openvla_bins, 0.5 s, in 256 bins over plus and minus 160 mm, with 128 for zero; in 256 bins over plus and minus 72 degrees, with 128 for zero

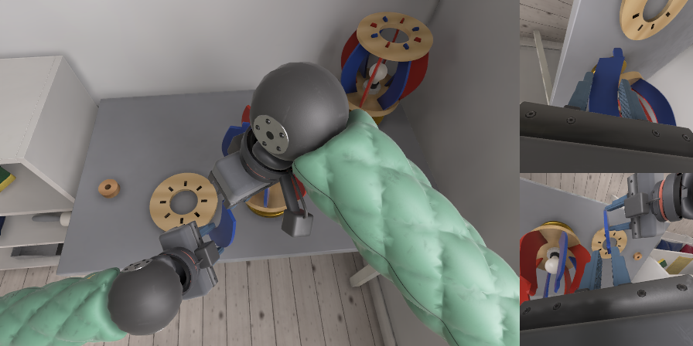R -32 36 443, -32 43 84, -78 38 -49, 15. L -91 129 571, 25 -12 96, -35 -94 -3, 39. Base. Camera 697, 0 -51 -86

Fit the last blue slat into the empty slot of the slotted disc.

125 131 135 127 130 134 36 129 128 129 128 128 128 76 128 128 128
